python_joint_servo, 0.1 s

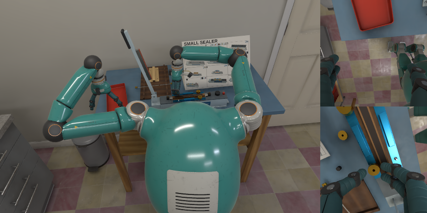R joints 133 34 -70 98 107 -95 -73, 403 66 98, -1 1 -100, -98 21 1, 26, tips 0 -22 145, 12 21 147, -12 21 147. L joints 127 147 -55 137 -45 115 -60, 183 404 174, 0 0 -100, 0 -100 0, 126, tips 0 75 145, 12 -74 147, -12 -74 147. Torso joints 355. Base. Camera -554 28 826, 74 11 -66, 8 -99 -8
right.servo_j([2.313, 0.596, -1.225, 1.716, 1.874, -1.665, -1.272])
right.gripper.move(0.026)
right.move_thumb(0.000, -0.022, 0.145)
right.move_index(0.012, 0.021, 0.147)
right.move_middle(-0.012, 0.021, 0.147)
left.servo_j([2.222, 2.558, -0.962, 2.387, -0.787, 2.015, -1.048])
left.gripper.move(0.126)
left.move_thumb(0.000, 0.075, 0.145)
left.move_index(0.012, -0.074, 0.147)
left.move_middle(-0.012, -0.074, 0.147)
torso.move(0.355)
base.move(0.000, 0.000, 0.000)

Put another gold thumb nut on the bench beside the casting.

right.servo_j([2.342, 0.614, -1.268, 1.722, 1.904, -1.625, -0.807])
right.gripper.move(0.027)
right.move_index(0.012, 0.021, 0.146)
right.move_middle(-0.012, 0.021, 0.146)
left.servo_j([2.222, 2.557, -0.964, 2.389, -0.788, 2.012, -1.047])
